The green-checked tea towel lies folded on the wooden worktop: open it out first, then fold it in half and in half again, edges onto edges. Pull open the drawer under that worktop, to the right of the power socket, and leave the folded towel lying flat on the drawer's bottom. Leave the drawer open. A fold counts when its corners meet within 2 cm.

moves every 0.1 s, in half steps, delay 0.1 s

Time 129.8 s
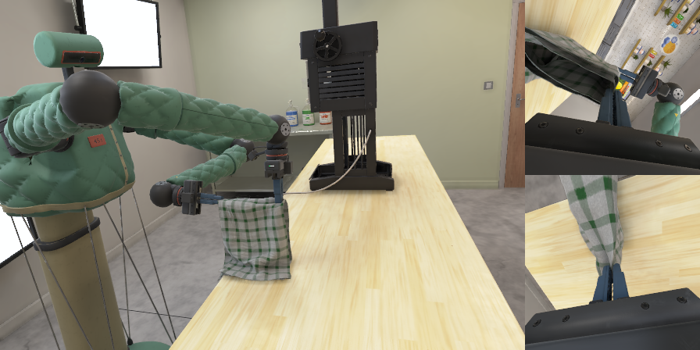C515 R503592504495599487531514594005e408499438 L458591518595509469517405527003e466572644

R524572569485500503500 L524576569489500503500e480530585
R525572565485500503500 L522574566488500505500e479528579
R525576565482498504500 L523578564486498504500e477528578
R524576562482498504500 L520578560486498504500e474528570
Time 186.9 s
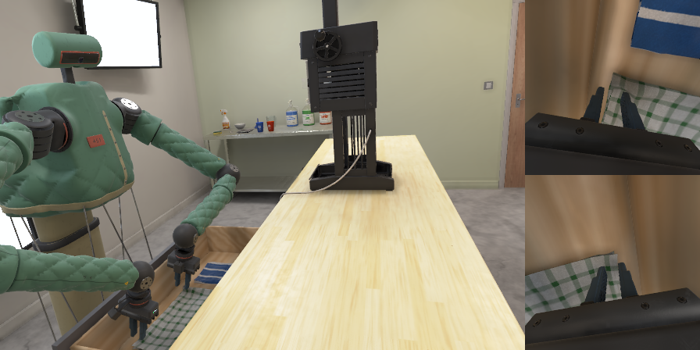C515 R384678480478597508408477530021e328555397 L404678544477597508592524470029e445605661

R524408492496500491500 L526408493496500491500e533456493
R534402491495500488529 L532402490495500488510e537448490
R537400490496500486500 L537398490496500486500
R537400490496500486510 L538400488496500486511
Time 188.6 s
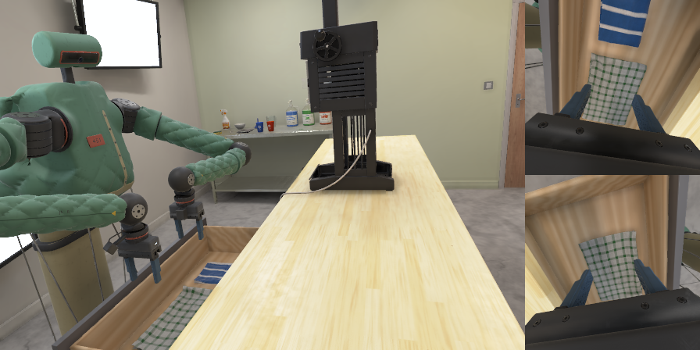C515 R401629474500600500405500531071e314535392 L422629538500600500595500469070e462580657

hold
hold
hold
hold
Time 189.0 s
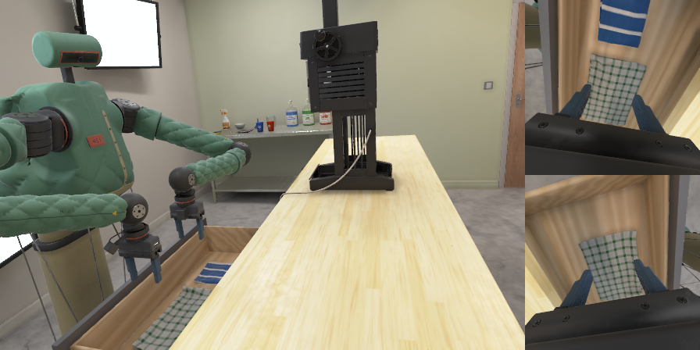C515 R401629474500600500405500531071e314535392 L422629538500600500595500469070e462580657

hold
hold
hold
hold
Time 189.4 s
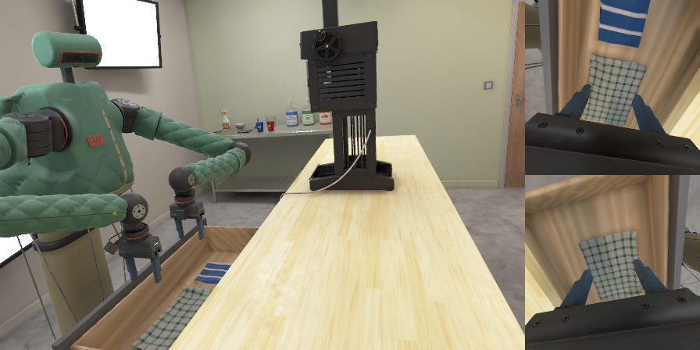C515 R401629474500600500405500531071e314535392 L422629538500600500595500469070e462580657

done
